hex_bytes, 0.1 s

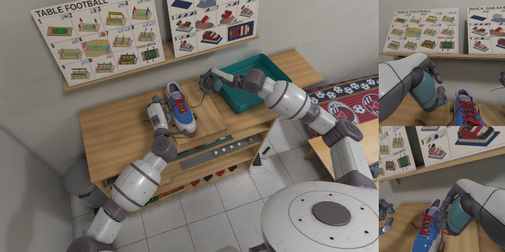R 57 862 768, -74 64 -22, -38 -12 92, 0, tips 24 49 134, 28 64 136, 9 56 78. L -115 863 672, 14 55 82, 60 61 -52, 1, tips 24 -43 133, 27 -74 136, 8 -54 93. Base. Camera 1826, 0 84 54, 100 0 0

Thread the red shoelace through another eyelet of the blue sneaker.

7A185E8727867017E1FFD800800800800800800800800800800800800800800800FDA800800800800800800800800800800800800
